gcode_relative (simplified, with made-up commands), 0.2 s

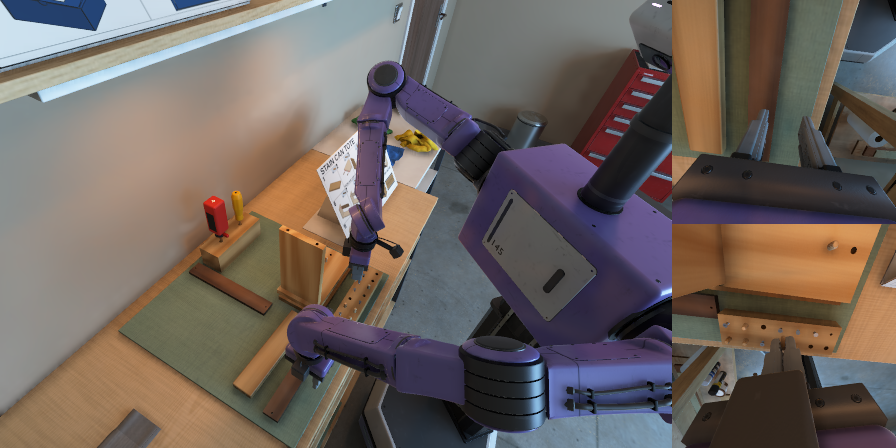R 321 -252 111, -2 2 -100, -49 -87 -1, 6. L 515 -44 63, 0 0 -100, -65 76 0, 40. Base. Camera 630 267 874, -29 -65 -70, -94 32 9

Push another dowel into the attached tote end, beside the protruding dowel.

T1 G91 G1 X11.5 Y-42.4 Z3.4 A0.1 B0.2 C0.0 S0.2
